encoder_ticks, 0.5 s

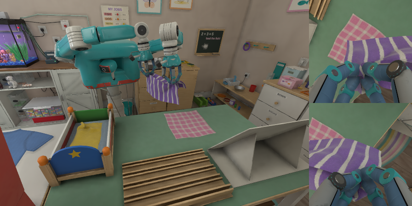R joints 116 10 -73 61 -74 88 100, 436 120 301, 9 13 -99, -91 40 -3, 0, tips 0 -2 123, 7 0 122, 0 11 123, -11 0 119. L joints 102 39 -71 61 -90 103 -71, 587 186 303, 10 13 -99, -39 -91 -16, 8, tips 0 12 121, 8 0 123, 0 -9 123, -8 0 123. Torso joints 390. Base. Camera 1118 -178 546, -78 39 -50, 44 90 3
3364,2162,1218,2744,1204,3045,3187,0,0,-2,123,7,0,122,0,11,123,-11,0,119,3204,2494,1240,2738,1028,3218,1235,8,0,12,121,8,0,123,0,-9,123,-8,0,123,390,0,0,2048

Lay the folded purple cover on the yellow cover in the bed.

3374,2149,1218,2727,1205,3046,3204,0,0,17,109,-18,0,102,0,-17,103,6,0,108,3208,2492,1241,2729,1028,3219,1212,0,0,-4,112,-20,0,102,0,19,102,21,0,100,390,0,0,2048
